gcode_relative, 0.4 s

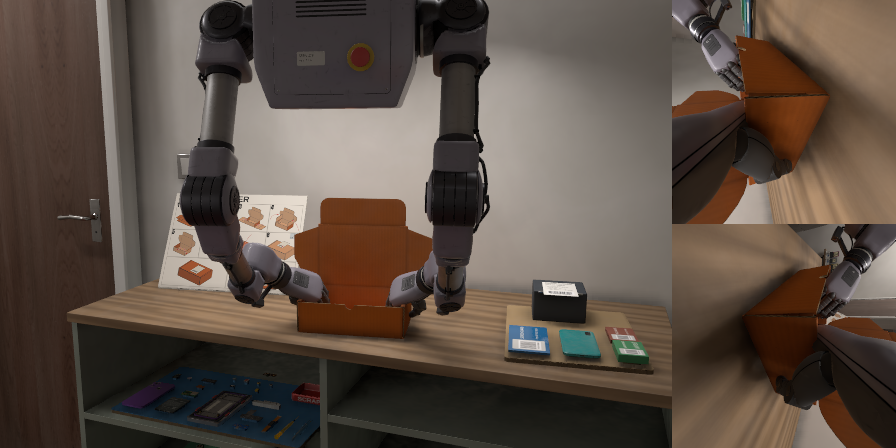R 263 -128 29, 71 -11 -69, 9 99 -6, 10, tips 16 44 119, 22 69 125, 5 69 125, -13 67 121, -32 65 109. L 281 120 25, 73 5 -69, -1 100 5, 10, tips 10 -37 124, 22 -62 124, 5 -62 125, -12 -61 121, -31 -59 110. Base. Camera -1231 -191 498, 97 16 -17, 16 -99 -1

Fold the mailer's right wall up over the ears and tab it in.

T1 G91 G1 X0.4 Y5.8 Z3.7 A4.7 B1.6 C-0.1 S0.0
T1 M100 (thumb) 0.4 0.9 -0.8
T1 M100 (index) 0.1 -3.3 0.0
T1 M100 (middle) 0.0 -1.6 0.1
T2 G91 G1 X-1.5 Y-1.1 Z7.7 A-3.9 B1.6 C-1.7 S30.0
T2 M100 (thumb) 4.3 15.7 0.8
T2 M100 (index) 1.1 -7.7 0.9
T2 M100 (middle) 0.0 -6.7 -0.1
T2 M100 (ring) -1.2 -5.8 0.0
T2 M100 (little) -1.6 -7.1 0.0
